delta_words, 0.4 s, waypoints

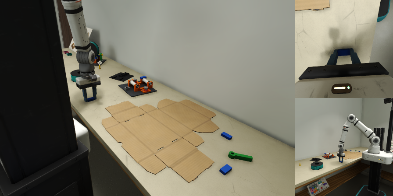R -281 461 856, 0 100 0, -77 0 -64, 39. Base. Camera 1294, 2 46 89, 100 -5 0

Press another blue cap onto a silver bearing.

R up 6 tipaway 0 close 10 B501500500
